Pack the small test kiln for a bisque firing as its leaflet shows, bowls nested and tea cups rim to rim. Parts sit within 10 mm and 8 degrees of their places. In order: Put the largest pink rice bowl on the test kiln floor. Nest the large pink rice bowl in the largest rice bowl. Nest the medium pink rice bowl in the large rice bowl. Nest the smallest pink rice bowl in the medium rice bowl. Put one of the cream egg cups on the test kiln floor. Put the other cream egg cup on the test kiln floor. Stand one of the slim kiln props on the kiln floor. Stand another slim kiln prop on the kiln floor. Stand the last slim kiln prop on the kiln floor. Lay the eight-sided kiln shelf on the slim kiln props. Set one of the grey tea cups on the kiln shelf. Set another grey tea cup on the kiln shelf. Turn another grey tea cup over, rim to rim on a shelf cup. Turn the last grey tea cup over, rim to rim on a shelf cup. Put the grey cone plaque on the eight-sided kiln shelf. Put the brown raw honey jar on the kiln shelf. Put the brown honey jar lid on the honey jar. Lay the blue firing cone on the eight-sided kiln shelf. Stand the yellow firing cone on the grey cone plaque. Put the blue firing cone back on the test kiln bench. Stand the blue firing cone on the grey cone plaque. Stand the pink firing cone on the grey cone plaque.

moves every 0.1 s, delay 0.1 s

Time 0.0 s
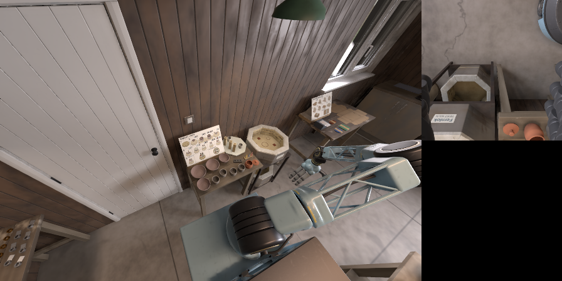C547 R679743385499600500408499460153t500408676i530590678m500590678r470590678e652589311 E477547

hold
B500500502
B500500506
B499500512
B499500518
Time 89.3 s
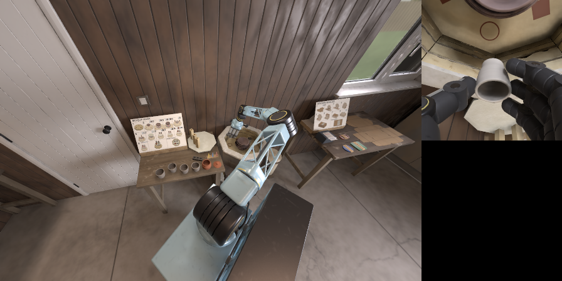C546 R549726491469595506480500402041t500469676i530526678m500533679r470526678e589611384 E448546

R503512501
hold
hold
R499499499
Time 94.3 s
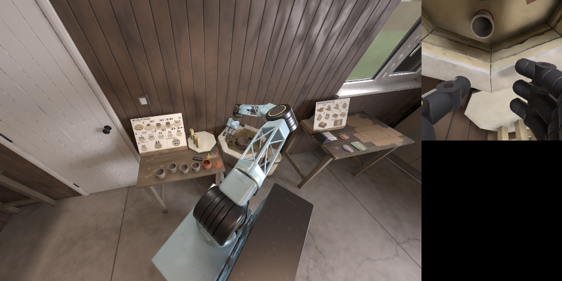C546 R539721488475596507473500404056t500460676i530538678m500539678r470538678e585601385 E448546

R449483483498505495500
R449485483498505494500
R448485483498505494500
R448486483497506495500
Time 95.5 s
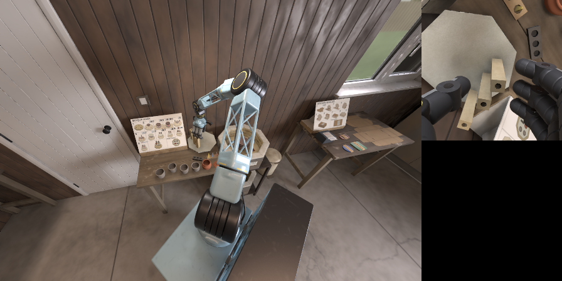C546 R480705468498600501452500412056t500460676i530538678m500539678r470538678e540568394 E448546

hold
R499500499500500500500
hold
Rt500501500
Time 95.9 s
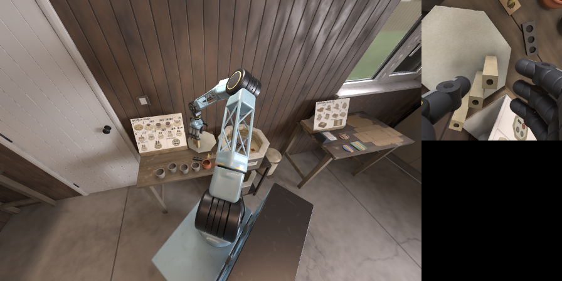C546 R476707467500600500451500413056t500460676i530538678m500539678r470538678e536569395 E448546

R498506502t500504500i500497500m500496500r500497500
R494514504500501500500t500505500i500496500m500495500r500496500
R491524505500502500500t500505500i500496500m500495500r500496500
R492530505t500501500i500500501m500499500r500500501
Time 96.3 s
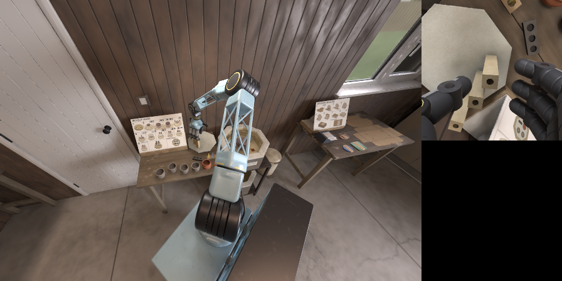C546 R476708467500600500451500413053t500461676i530537678m500537678r470537678e535571397 E448546

R495527504t500506499i500497500m500497500r500497500
R497521502t500502500i500499500m500498500r500499500
R500513500501501500500t500503500
Rt500499500i500499500r500498500
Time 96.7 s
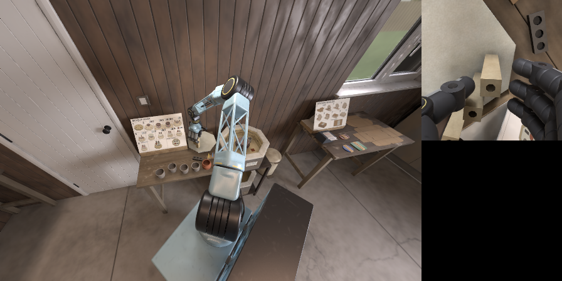C546 R473720469500600500450500414044t500466676i530534678m500533678r470534678e532578401 E448546

Rt500499500
hold
Rt500501500
Rt500504500i500497500m500496500r500497500
Rt500508500i500493500m500493500r500493500
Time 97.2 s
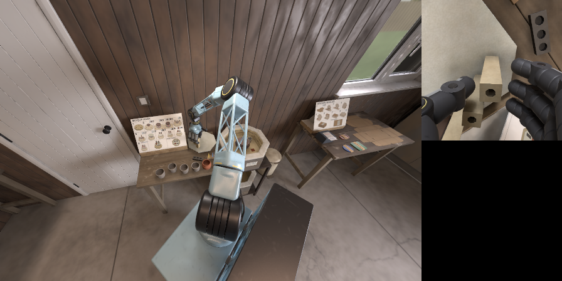C546 R473721469500600501449501414043t500466676i530533678m500532678r470532678e532578401 E448546

Rt500510500i500490500m500490500r500490500
Rt500512500i500489500m500488500r500489500
Rt500501500i500499500m500499500r500499500
Rt500504498i500499499m500498499r500499499
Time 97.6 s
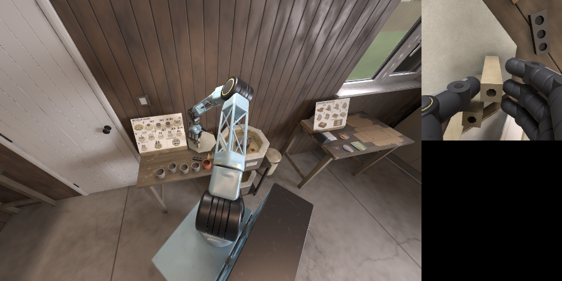C546 R473721469500600501449501414026t500475676i530524678m500523678r470523678e532578401 E448546

Rt500507497i500499499m500496498r500499499
Rt500509497i500497499m500494498r500497499
Rr500497499
Rt500507498i500497499m500492498r500497499
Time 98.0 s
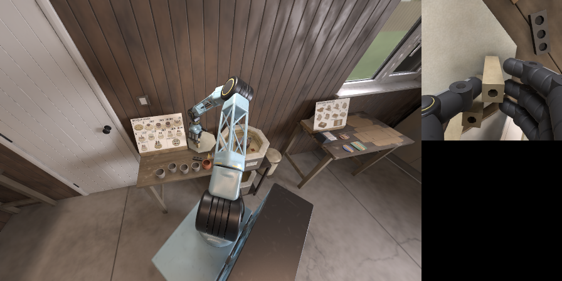C546 R473721469500600501449501414024t500477675i530522677m500524678r470521677e532578401 E448546

R500495500
R501487500
R511478500500502500500m500491497r500499500
R525474500500504500500i500499500m500490497
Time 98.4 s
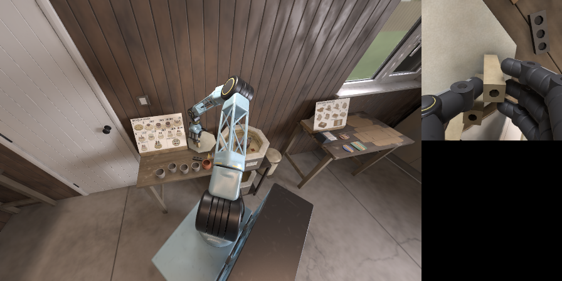C546 R473719469500600501449501414024t500478675i530520676m500525679r470519676e532577400 E448546

R541475501500507500500
R549479502500508500500
R554484502499509500500
R555488502499510500500
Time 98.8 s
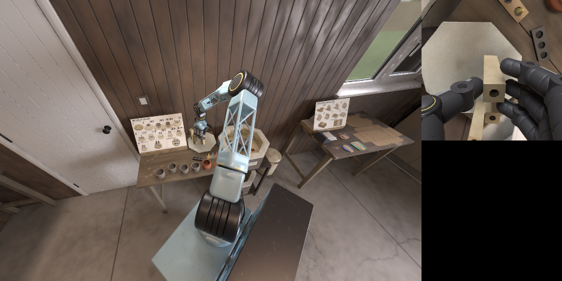C546 R487709469500600501442501419024t500478675i530519676m500525679r470518676e541569395 E448546

R556491502500510500500
R556492502500510500500
R557494501500510500500
R557495502500510499500
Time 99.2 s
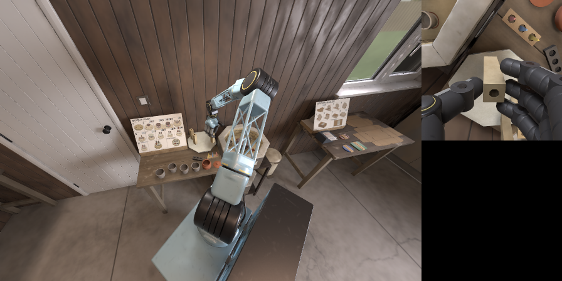C546 R510705470500600501431500427024t500478675i530519676m500525679r470518676e553566388 E448546

R557496502500509499500
R556495502500509500500
R556496502500510500500
R557497502500510500500
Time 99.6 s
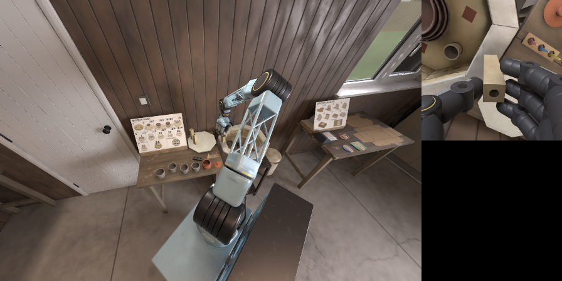C546 R533704471500600500422500437024t500478675i530519676m500525679r470518676e563565383 E448546

R556498502500510499500
R557497502500510499500
R556498501500510500500
R556499502500510500500
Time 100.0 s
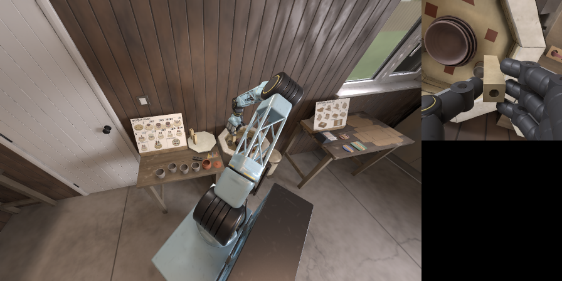C546 R556703472501600500414501449024t500478675i530519676m500525679r470518676e572567378 E448546

R557501501500510499500
R556501502501510499500
R556503502501510500500
R556505502500509500500
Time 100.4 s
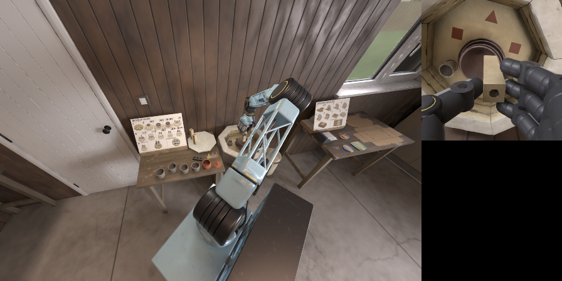C546 R579703473501600500408501462024t500478675i530519676m500525679r470518676e580571375 E448546

R553510501500509499500
R548515501500508499500
R536518501501506499500
R522519501501504500500
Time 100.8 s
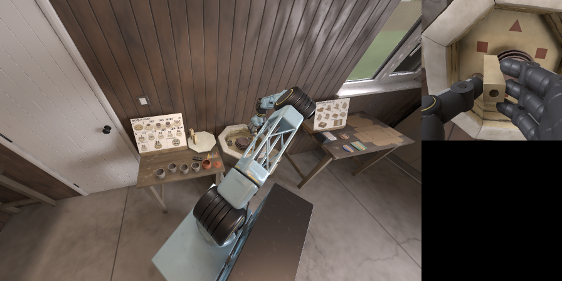C546 R601707474501600500403501474024t500478675i530519676m500525679r470518676e587580374 E448546

R509513501
R502505500
R500500499500500499500
hold
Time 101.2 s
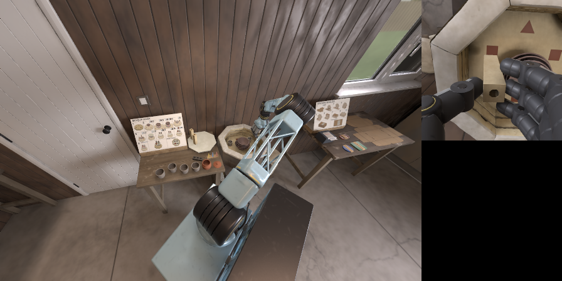C546 R607713474500600501403500478024t500478675i530519676m500525679r470518676e589585375 E448546

hold
R500505500501501502500
R501513500503502504500m500489496r500499500
R503527500503502505500
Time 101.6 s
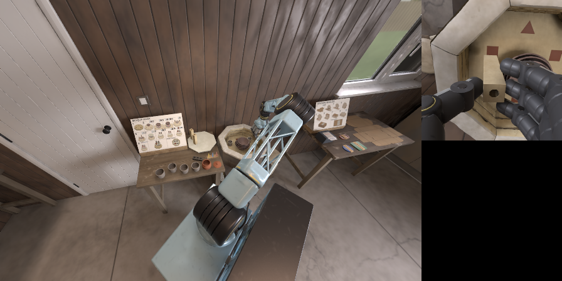C546 R607713474500600501402500478024t500478675i530519676m500525679r470518676e590585375 E448546

R502539500
R499545500
R498543501
R500533500
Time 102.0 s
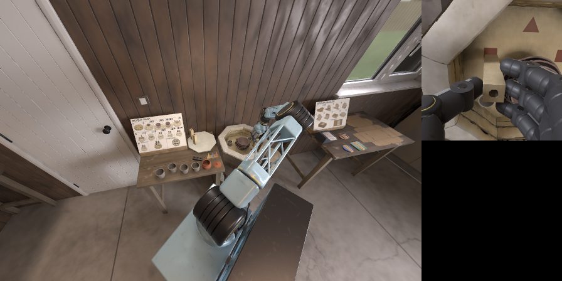C546 R607728474495600503402496480023t500478675i530519676m500524678r470517676e593596376 E448546

R501523499
R500513499
hold
R500500500
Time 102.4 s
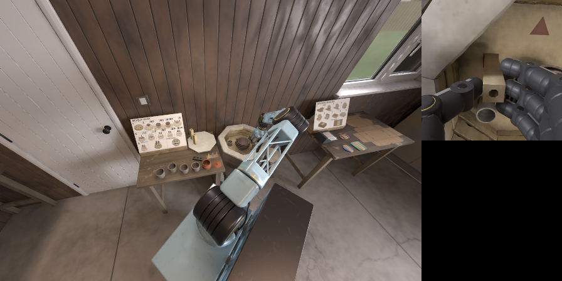C546 R607739474496600503402496480023t500478675i530519676m500524678r470517676e593603378 E448546

hold
Rt500505499m500490497
Rt500503499m500495499
Rt500500499m500501500
Rt500499500i500501500r500501500
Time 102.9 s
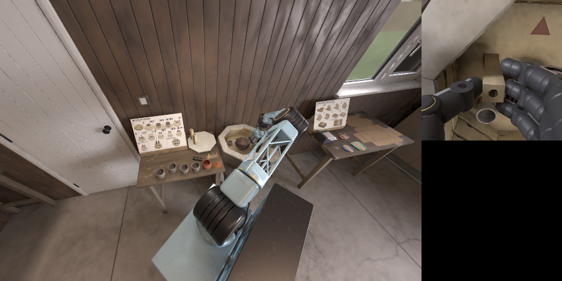C546 R607739474496600503402497480025t500477675i530519676m500525678r470517676e593603378 E448546

Rm500501500
Rt500499500i500502500r500502500
Rt500498500i500503500m500501500r500503500
Rt500494500i500506501m500505500r500507501
Rt500489500i500510501m500508500r500511501
Rt500491500i500509501m500506499r500511501
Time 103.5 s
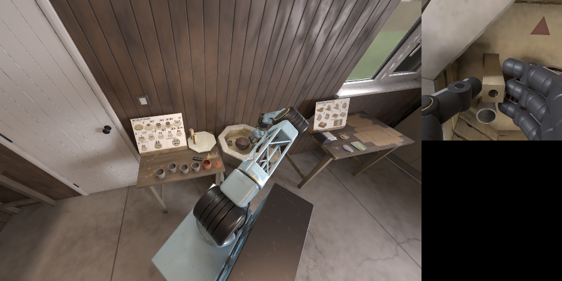C546 R607739474496600503402496480032t500473675i530523677m500529678r470522677e593603378 E448546

Ri500507501m500502500
hold
hold
R499493500500499500500
R498482500499496500500i500501500
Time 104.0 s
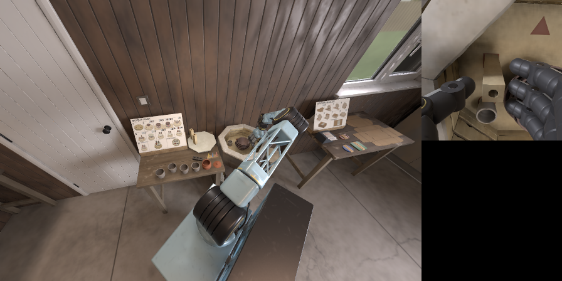C546 R607739474496600503402497480043t500466675i530531678m500532678r470531678e593603378 E448546

R494472500499490499500
R487468500498484499500
R479470501498481499500
R474474503498480499500
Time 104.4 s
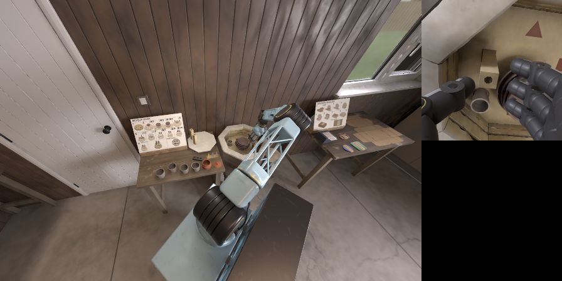C546 R605730474496600502406497467043t500466675i530532678m500532678r470531678e593597377 E448546

R469479502498479499500
R466481503498479498500
R463485502498480498500
R460486503498480498500
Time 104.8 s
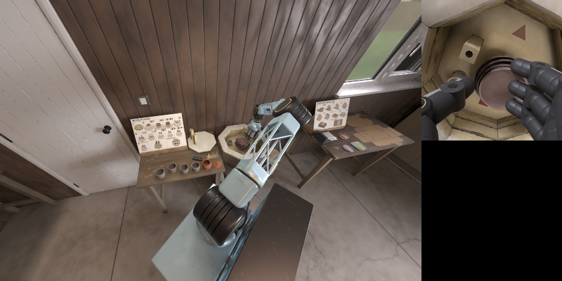C546 R593720475498600499419498441043t500466675i530532678m500532678r470532678e589590378 E448546

R459489503498480498500
R457490503498480498500
R456491503498480498500
R454492503499480498500
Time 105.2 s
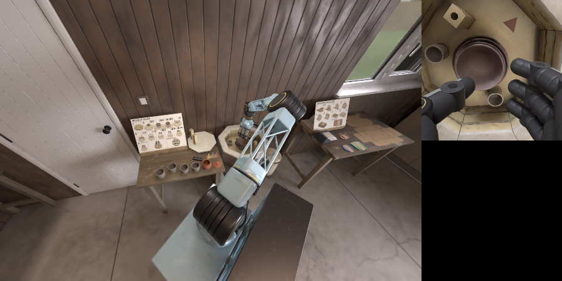C546 R577715476502600496439498421043t500466675i530532678m500532678r470532678e582585381 E448546

R453493503499480498500
R453494503499480498500
R452495503499480498500
R451496503500480498500
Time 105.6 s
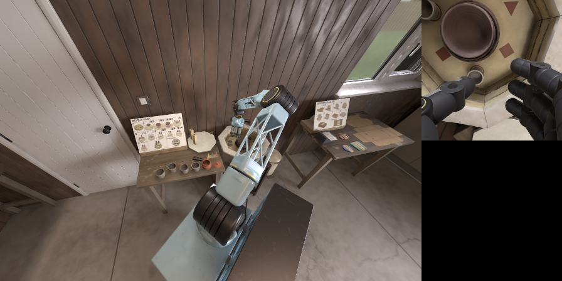C546 R558713477506600496464498407043t500466675i530532678m500532678r470532678e574581385 E448546

R450496503500480498500
R450496503500480498500
R450497503500480498500
R450497503500480498500
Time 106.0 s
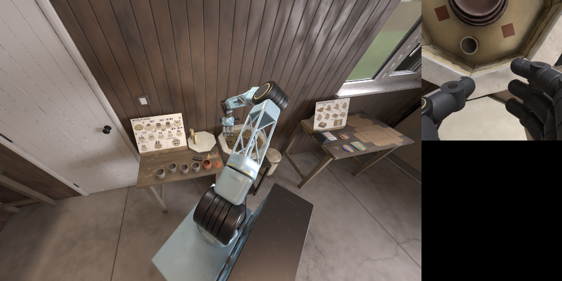C546 R538711479510599498492499400043t500466675i530532678m500532678r470532678e565579389 E448546

R450496503500479498500
R450496503501479498500
R451497503501480498500
R450497503501480498500
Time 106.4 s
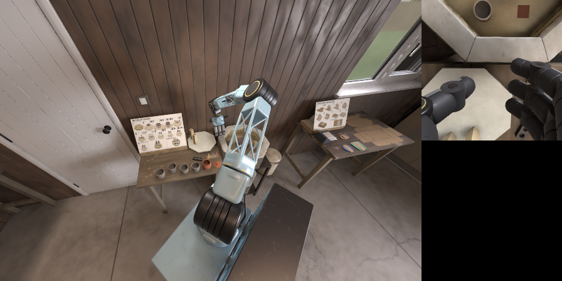C546 R518710480513599502521499402043t500466675i530532678m500532678r470532678e555578394 E448546

R450497502501480498500
R450497502502480498500
R451497502502480498500
R451497503502480498500
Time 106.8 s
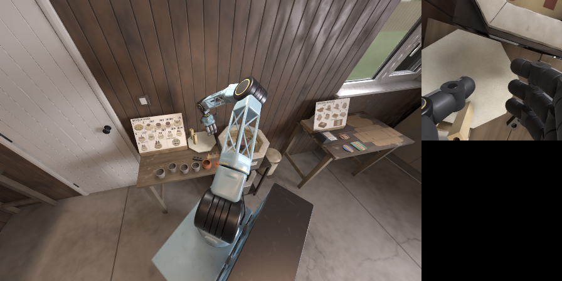C546 R498709481515599507548499412043t500466675i530532678m500532678r470532678e545578398 E448546

R451497503501480499500
R451496502502480499500
R458497502502483499500
R467498501502487499500
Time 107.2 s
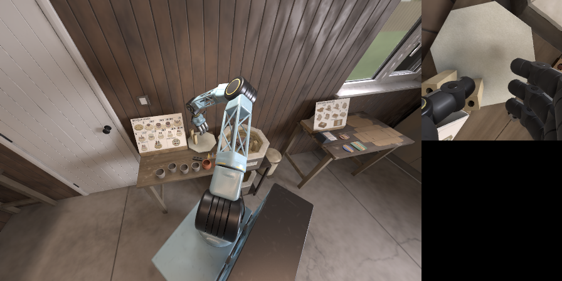C546 R478707483514598514571500430043t500466675i530532678m500532678r470532678e535579401 E448546

R480499501501492500500
hold
hold
R500500499499500501500
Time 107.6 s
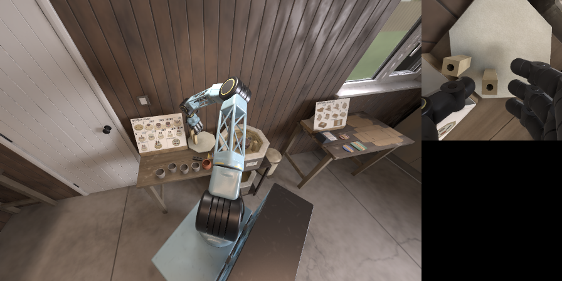C546 R468707483513598517580500440043t500466675i530532678m500532678r470532678e530579402 E448546

R498499498497500502500
R497497497494501505500
R496496495491501507500
R496498494489501508500
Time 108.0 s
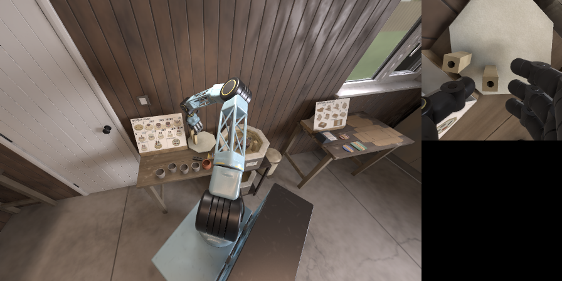C546 R467706483510599513579500439043t500466675i530532678m500532678r470532678e532581402 E448546

R496507495491501507500
R497519497494501505500
R499529499
R500533500
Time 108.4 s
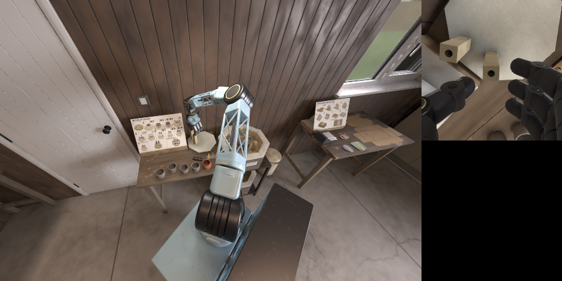C546 R466709480501600501579500438043t500466675i530532678m500532678r470532678e536588404 E448546

R500529500
R500520500
R500510499
hold
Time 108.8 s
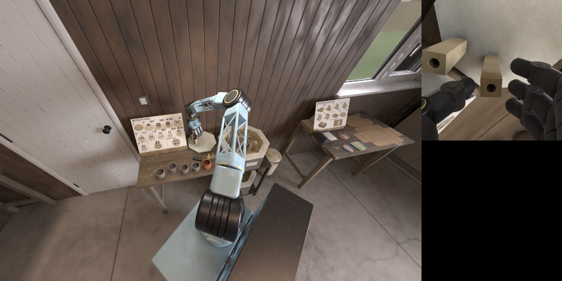C546 R466720480500600500578500438043t500466675i530532678m500532678r470532678e535596407 E448546

R500500500
hold
Rt500501500i500499500m500497499r500499500
Rt500504500i500495500m500494499r500496500
Rt500508500i500492500m500491499r500492500
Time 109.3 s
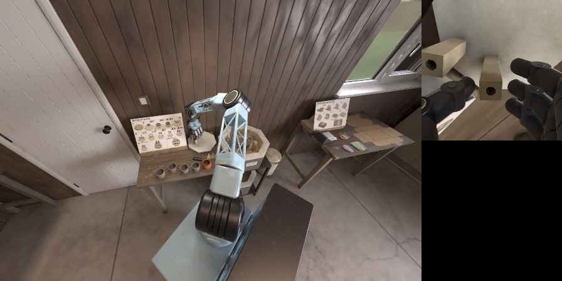C546 R466721480500600500578500438042t500466675i530532678m500531678r470531678e535596407 E448546

Rt500510500i500489500m500489500r500490500
Rt500511500i500489500m500490500r500489500
Rt500501500i500499500m500501500r500500501
Rt500502499i500500499m500500499r500501500
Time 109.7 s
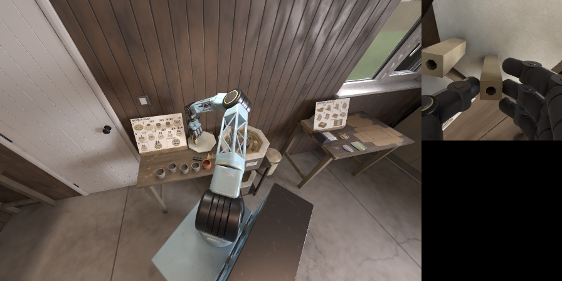C546 R466721480500600500578500438025t500474676i530520678m500522678r470520678e535596407 E448546

Rt500505497i500500499m500497498r500501499
Rt500507498i500498499m500495499r500498499
Rt500508498i500497499m500494499r500496499
R500498500
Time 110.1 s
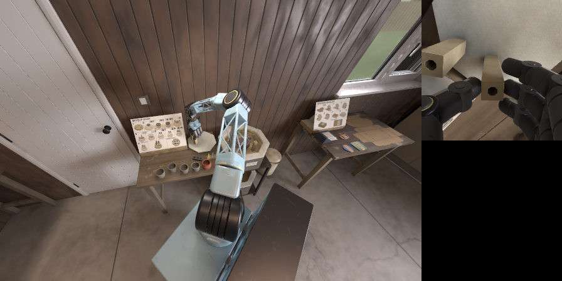C546 R466722480500600500578500438024t500476675i530521677m500524678r470521677e535596407 E448546

R500492499500499500500i500497500m500492498
R503484499500497500500m500490498r500498500
R514475497500493500500i500498500
R527471495500490500500m500489497r500498500e528484488
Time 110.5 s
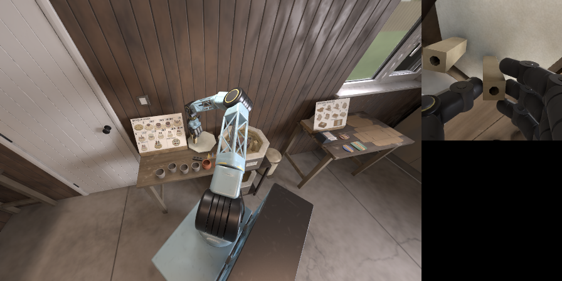C546 R467717480500600500580500440024t500478675i530518677m500524679r470518677e536594406 E448546

R541473493500488500500t500506499i500499500
R548479492500487500500i500499500
R552485490499487500500t500507498
R553488490499487500500
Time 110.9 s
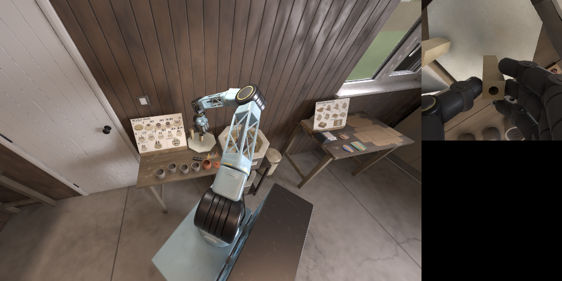C546 R483708477500600501589500455024t500477675i530517677m500524679r470517677e549587400 E448546

R554491490499487500500
R555493490500488500500
R554494490500489499500
R554494490500489499500
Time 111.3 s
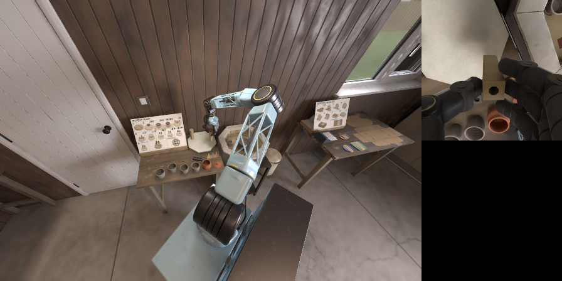C546 R505704473500600501596501472023t500477675i530516677m500524679r470517677e566584391 E448546

R554496490499488500500
R555497490499488500500
R555499490500488500500
R554500491500488499500i500499500m500488497r500499500
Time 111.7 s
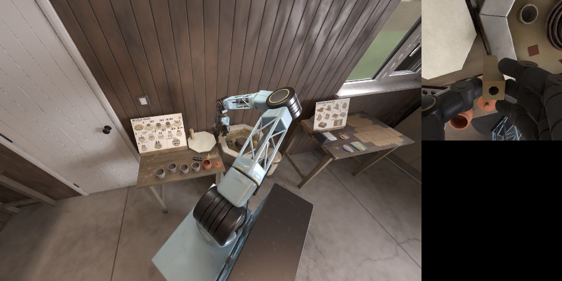C546 R527703469500600500599500488023t500477675i530516677m500524679r470517677e580582382 E448546

R554503490500488499500
R553506491499487499500
R549512491499487500500
R542517493500487500500
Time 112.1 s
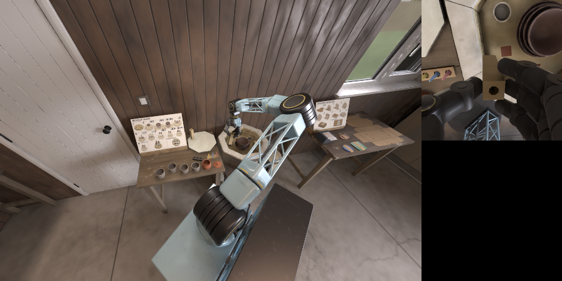C546 R549705465500600500600500506023t500477675i530516677m500524679r470516677e592584372 E448546

R528520495500490500500
R514518497500493499500
R503510499500496499500
hold
